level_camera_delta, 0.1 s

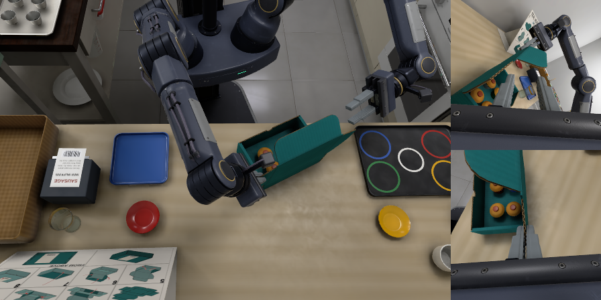R 116 702 240, 52 80 30, 47 2 -88, 2. L 357 654 404, -82 12 -56, -41 -81 42, 34. Base. Camera 875, 4 91 41, 100 -5 0

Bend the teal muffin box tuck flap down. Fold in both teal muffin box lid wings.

R500500500500500500498 L513504505488516471500 B500500500
